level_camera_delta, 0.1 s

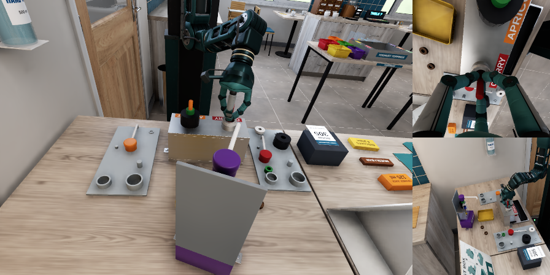R 108 339 544, 0 100 0, 30 0 95, 7, tips 0 -13 152, 9 5 152, -10 6 152. Base. Camera 505, 6 62 78, 100 -10 0

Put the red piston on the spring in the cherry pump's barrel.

R500501500500500500501t500499500i501501500m499501500 B500500500
